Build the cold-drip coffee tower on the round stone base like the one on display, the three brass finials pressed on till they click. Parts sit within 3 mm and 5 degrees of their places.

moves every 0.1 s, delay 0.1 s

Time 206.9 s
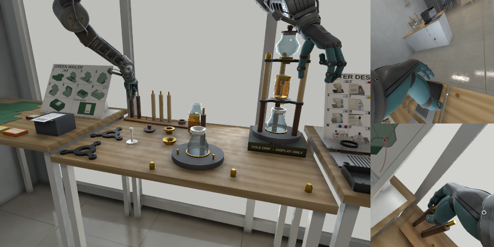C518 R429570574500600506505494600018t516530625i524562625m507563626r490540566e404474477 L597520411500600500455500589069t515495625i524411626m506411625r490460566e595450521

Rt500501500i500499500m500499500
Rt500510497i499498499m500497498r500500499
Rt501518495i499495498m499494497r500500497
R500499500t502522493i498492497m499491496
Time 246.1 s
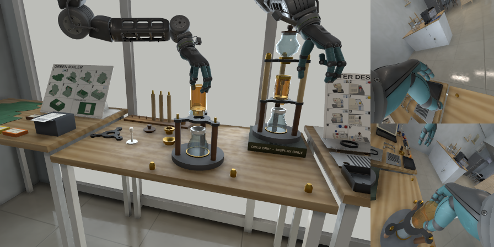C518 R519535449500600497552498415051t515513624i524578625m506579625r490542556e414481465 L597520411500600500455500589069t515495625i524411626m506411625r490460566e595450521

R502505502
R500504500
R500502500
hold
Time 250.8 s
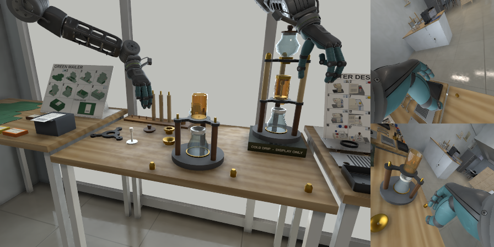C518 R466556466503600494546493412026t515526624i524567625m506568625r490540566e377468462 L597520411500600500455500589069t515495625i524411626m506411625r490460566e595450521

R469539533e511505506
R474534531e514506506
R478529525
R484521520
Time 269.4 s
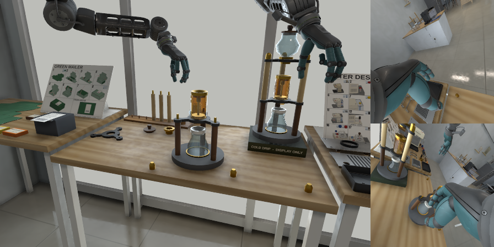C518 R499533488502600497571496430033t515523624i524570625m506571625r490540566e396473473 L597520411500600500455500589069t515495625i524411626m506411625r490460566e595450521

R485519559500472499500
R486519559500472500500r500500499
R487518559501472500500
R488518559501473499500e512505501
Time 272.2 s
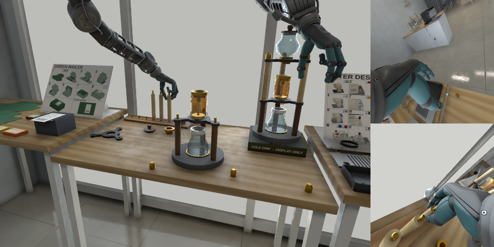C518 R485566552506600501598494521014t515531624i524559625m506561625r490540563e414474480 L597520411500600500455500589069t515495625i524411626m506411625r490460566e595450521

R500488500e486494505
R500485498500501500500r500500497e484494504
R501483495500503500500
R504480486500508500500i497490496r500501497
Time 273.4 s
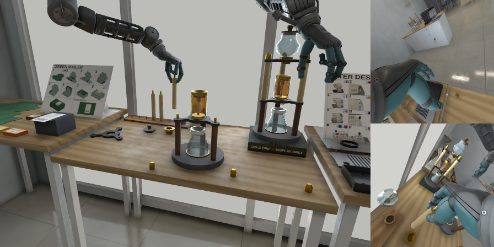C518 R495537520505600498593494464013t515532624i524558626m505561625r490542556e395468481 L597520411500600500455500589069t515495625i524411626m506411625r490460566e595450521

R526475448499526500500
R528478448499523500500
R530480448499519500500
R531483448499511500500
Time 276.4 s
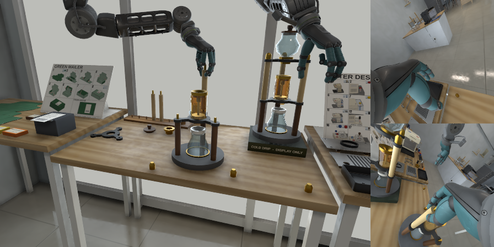C518 R525525468505600495567494426013t515532624i525558626m505561625r490543556e417481468 L597520411500600500455500589069t515495625i524411626m506411625r490460566e595450521

R499505499
R499506500
R500506500
R501505500
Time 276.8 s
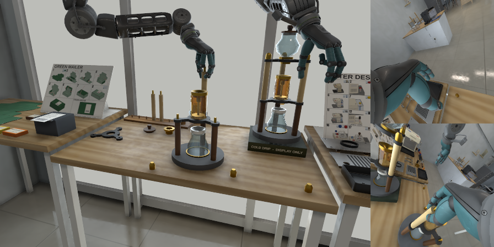C518 R525527468504600495567493426013t515532624i525558626m505561625r490543556e417481467 L597520411500600500455500589069t515495625i524411626m506411625r490460566e595450521

R500504500t500514496i498492497m500493497
R500502500t500505499i499497499m500497499
Rt500499500i500501500m500501500
Rt500497500i500503500m500503500
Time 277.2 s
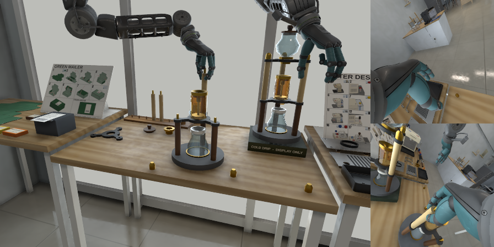C518 R525528468505600495567493426014t515530624i525558626m505561625r490543556e417481467 L597520411500600500455500589069t515495625i524411626m506411625r490460566e595450521

Rt500495500i500505500m500505500
Rt500490500i501514500m500511500r500498504
Rt500494500i499511500m501508500r500497506
Rt500498500i499506500m501504500r500497507
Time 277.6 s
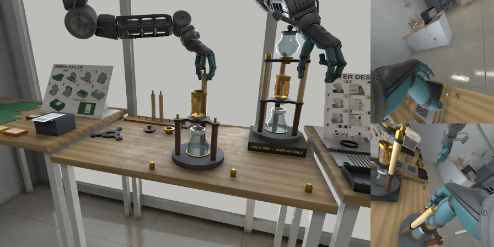C518 R525528468505600495567493426031t515523625i525568626m505570626r490542558e417481467 L597520411500600500455500589069t515495625i524411626m506411625r490460566e595450521

Rr500499506
hold
R500498500
R500493500r500501501
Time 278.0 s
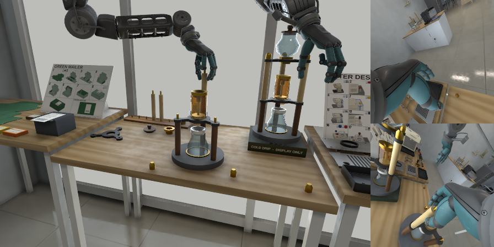C518 R525528468505600495567493426034t515523624i524571626m506571625r490540565e417481467 L597520411500600500455500589069t515495625i524411626m506411625r490460566e595450521

R500487500
R500484500r500500501
R500483500
R500482500
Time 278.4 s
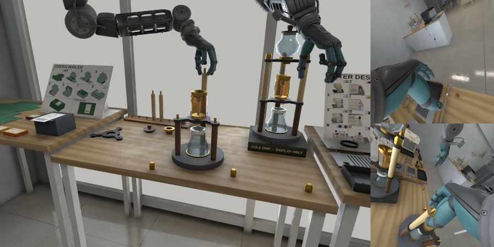C518 R525522468505600495567493426034t515523625i524571626m506571625r490540566e417480468 L597520411500600500455500589069t515495625i524411626m506411625r490460566e595450521

R500482501t500499500
R498482506
R495482514e502501498
R491488530e502501497
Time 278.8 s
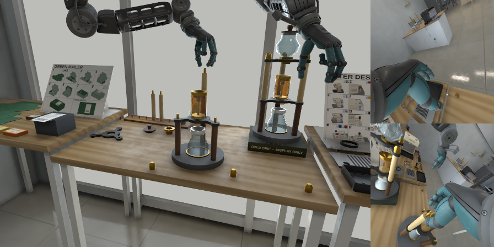C518 R524515470505600495567493426034t515522624i524571626m506571625r490540566e417479470 L597520411500600500455500589069t515495625i524411626m506411625r490460566e595450521

R488496543e499497506
R485504555500497500500e494491518
R485510559500493500500e492489521
R485516559500487500500e491492513
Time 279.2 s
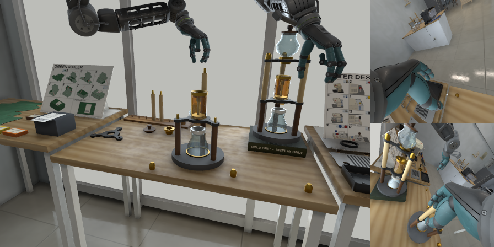C518 R519514489505600494569492428034t515522624i524571626m506571625r490540566e416478473 L597520411500600500455500589069t515495625i524411626m506411625r490460566e595450521

R484520558501481500500e492497504
R481524555501478501500e492501497
R478526553501476500500
R474528550500475500500
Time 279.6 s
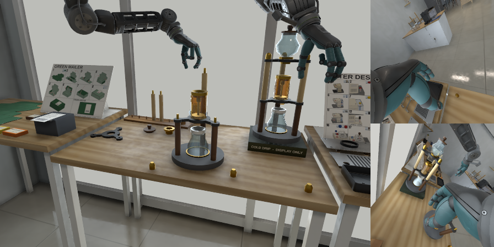C518 R512523514506600496586493450034t515522624i524571626m506571625r490540566e413476476 L597520411500600500455500589069t515495625i524411626m506411625r490460566e595450521

R468529547500474500500
R464528544501473500500
R460526541501474501500e489504487
R457524539501474501500e490504487
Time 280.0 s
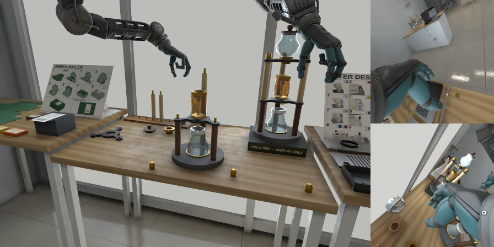C518 R498535534507600498599493486034t515522624i524571626m506571625r490540566e408477473 L597520411500600500455500589069t515495625i524411626m506411625r490460566e595450521

R454523537501475500500e490503489
R451522534501476500500e490501491
R451520533500477500500e492500493
R455518529500480501500
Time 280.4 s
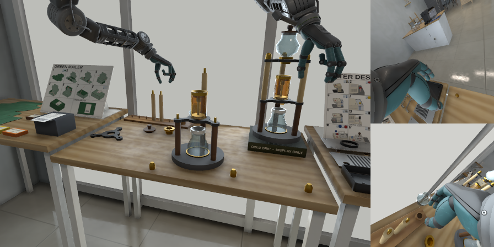C518 R478544550507600501597493522034t515522624i524571626m506571625r490540566e404478468 L597520411500600500455500589069t515495625i524411626m506411625r490460566e595450521

R462515524501483501500
R472511518501487500500
R482509511500492500500
R491505506500496500500
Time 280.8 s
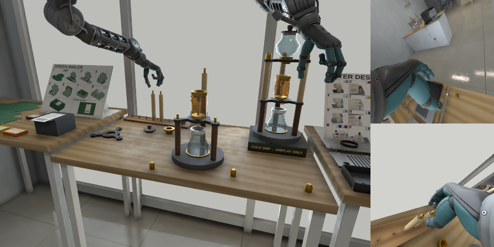C518 R463550559506600502590494544034t515522624i524571626m506571625r490540566e402478468 L597520411500600500455500589069t515495625i524411626m506411625r490460566e595450521

hold
hold
hold
R501512500500500501500
R501524500t500506500i500494500m500495500
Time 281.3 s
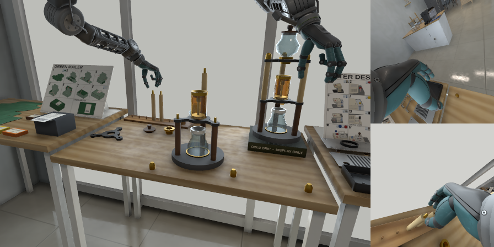C518 R462551561506600503589494546034t515522624i524571626m506571625r490540566e402478468 L597520411500600500455500589069t515495625i524411626m506411625r490460566e595450521

R502529501
R501527501i500493500m500494500
R501521501t500505500i500493500m500494500
R501513500t500505500i500493500m500495500
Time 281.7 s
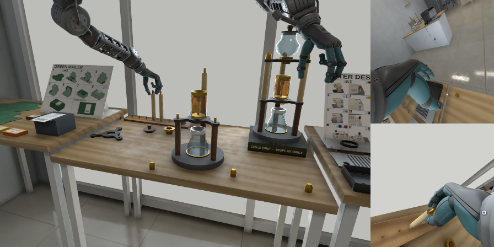C518 R463562561505600503589494546023t515527625i524565626m506566626r490540566e407478471 L597520411500600500455500589069t515495625i524411626m506411625r490460566e595450521

R500506500i500493500m500494500
R500502500t500502499i499497499m500499499
Rt501509497i499495498m500496498r500500499
Rt502518495i498493497m500494497r500500497
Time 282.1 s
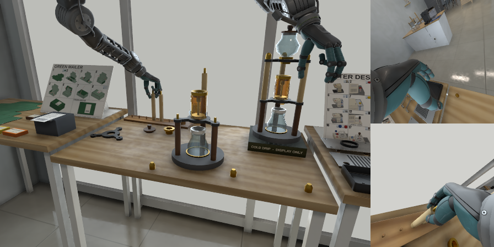C518 R463565561505600503589494546017t515529625i524559626m506561626r490540566e409478472 L597520411500600500455500589069t515495625i524411626m506411625r490460566e595450521

Rt503521493i498490496m499491496
R500499500r500500497
R500493500i498489496m499490496r500500497
R500487500r500500497e495502494
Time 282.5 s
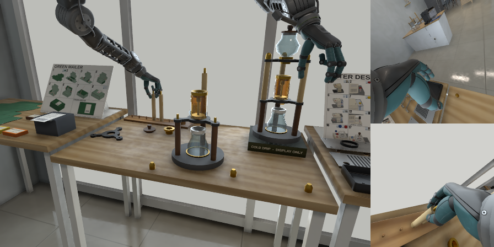C518 R463565561505600503589494546014t515532624i524559626m506561625r490540563e409478472 L597520411500600500455500589069t515495625i524411626m506411625r490460566e595450521

R500483500500501500500r500500497
R500481497500503500500
R497476491500508500500r500501497
R494473480500514500500
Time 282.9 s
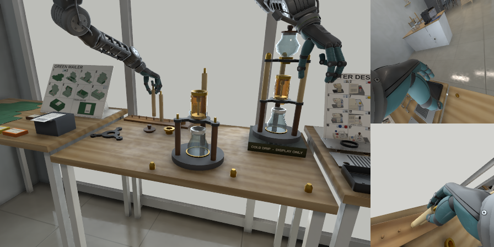C518 R463559560505600503590494544014t515532624i524559626m505561625r490540559e406478470 L598520411500600500455500589069t515495625i524411626m506411625r490460566e595450521

R497474464500519500500
R502477450500522500500r500501499
R509481442499525500500e475499475
R513483440499526500500e481498478
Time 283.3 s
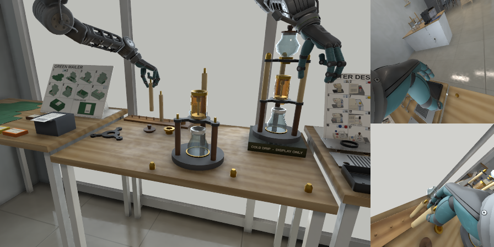C518 R462548546505600502598495520014t515532624i524559626m505561625r490541557e393477462 L597520411500600500455500589069t515495625i524411626m506411625r490460566e595450521

R518484440499526499500t502519494r500501499e484497483
R519484441499526499500e486496487
R521485442499526500500e490497491
R522485442500527500500e494498495
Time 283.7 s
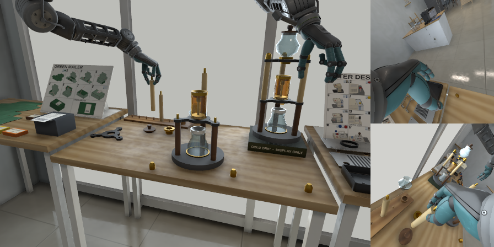C518 R468540521506600500598494482014t515532624i524559626m505561625r490543556e385476454 L597520411500600500455500589069t515495625i524411626m506411625r490460566e595450521

R524485442500527500500e497499498
R524485443499527500500e501501501
R525484444499526500500e505502503
R526484444499526500500e509503505
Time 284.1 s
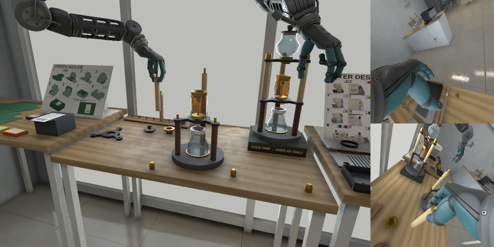C518 R477534496505600498584495445014t515531624i524559626m505561625r490543556e384475453 L597520411500600500455500589069t515495625i524411626m506411625r490460566e595450521

R526484444499526500500e513505507
R526484444499525500500e517507508
R526484445500524500500e521508508
R525484445500523500500e525508508
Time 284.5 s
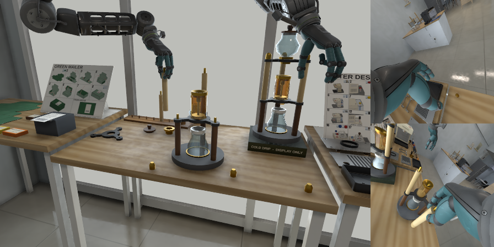C518 R488527471503600496557495418014t515531624i524559626m505561625r490543556e389477455 L597520411500600500455500589069t515495625i524411626m506411625r490460566e595450521

R523485450499521500500e527508507
R520488458499518500500
R515493470500513500500
R509497480500509500500
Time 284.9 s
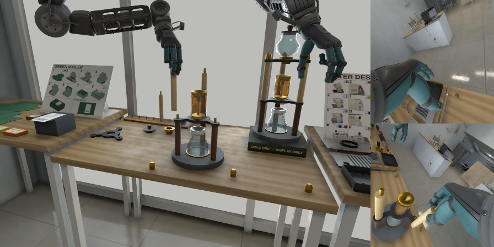C518 R498521450502600495529495405014t515531624i524559626m505561625r490543556e400481458 L598520411500600500455500589069t515495625i524411626m506411625r490460566e595450521

R504499490499505500500
hold
hold
Rt501520493
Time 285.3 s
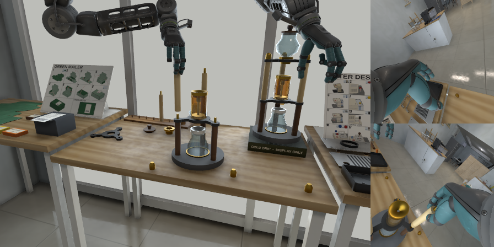C518 R500520444501600495521494402014t515531624i524559626m505561625r490543556e404481459 L598520411500600500455500589069t515495625i524411626m506411625r490460566e595450521

hold
R500502501500500501500
R500504502
R501505502
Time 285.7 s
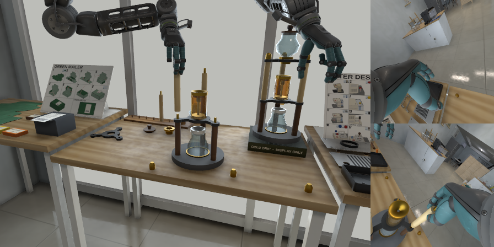C518 R500521445501600494521494402014t514532624i524559625m505561625r490543556e404481459 L597520411500600500455500589069t515495625i524411626m506411625r490460566e595450521

R500504501
R500503500
hold
hold
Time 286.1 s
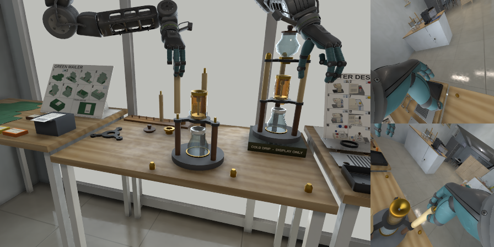C518 R500522445500600494521494402014t514532624i524559625m505561625r490543556e404481459 L597520411500600500455500589069t515495625i524411626m506411625r490460566e595450521

hold
R501500500
R501501500
R501503500
R500504500
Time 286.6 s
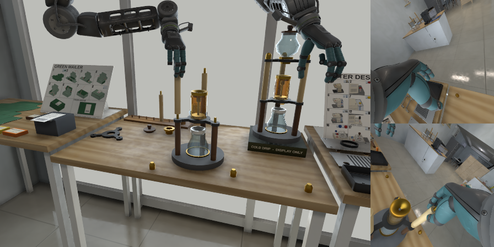C518 R501523445500600494521494402014t514532624i524559625m505561625r490543556e404481459 L598520411500600500455500589069t515495625i524411626m506411625r490460566e595450521

R500504500
R500503500
R500502500
hold
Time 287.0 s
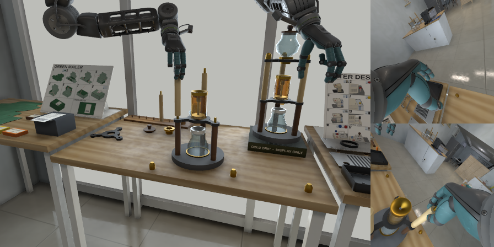C518 R501524445500600494521494402014t514532624i524559625m505561625r490543556e404481459 L597520411500600500455500589069t515495625i524411626m506411625r490460566e595450521

hold
hold
R500502500
R499505499
R499506499
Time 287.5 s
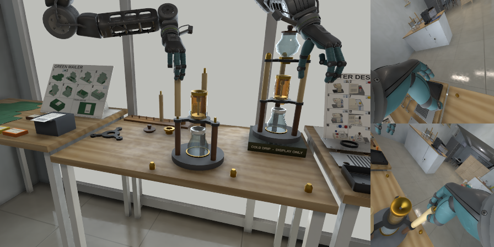C518 R501525445500600494521494402014t514532624i524559625m505561625r490543556e404481459 L597520411500600500455500589069t515495625i524411626m506411625r490460566e595450521

R500505500
R501504501t503520494i497488496
R500503500t502515495i498491497m500493497
R500502500t501505499i500497499m500498499
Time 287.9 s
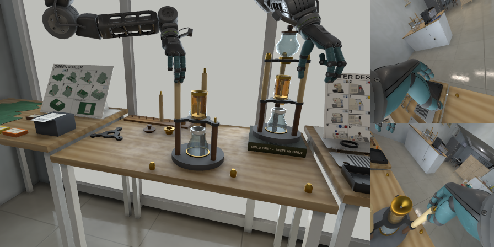C518 R501527445500600494521494402014t514531624i524559626m505561625r490543556e404482459 L597520411500600500455500589069t515495625i524411626m506411625r490460566e595450521

Rt500499500i501501500m500501500
Rt500497500i500503500m500503500
Rt500495500i500505500m500505500
Rt501491500i500512500m500510500r500498504
